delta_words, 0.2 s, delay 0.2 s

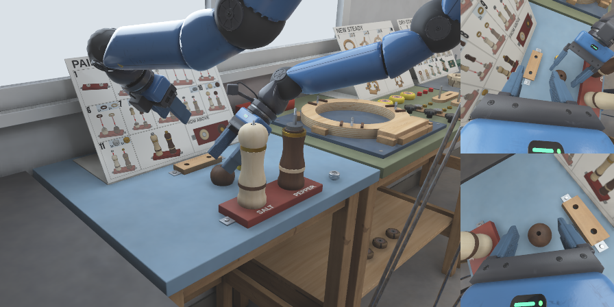R -19 377 897, -65 71 -27, -38 0 93, 80. L -124 277 921, 43 71 56, 79 0 -61, 54. Base. Camera 422, 0 38 93, 100 0 0

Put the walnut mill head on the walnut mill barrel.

R down 32 away 1 tipaway 0 close 40 L right 0 B500500500
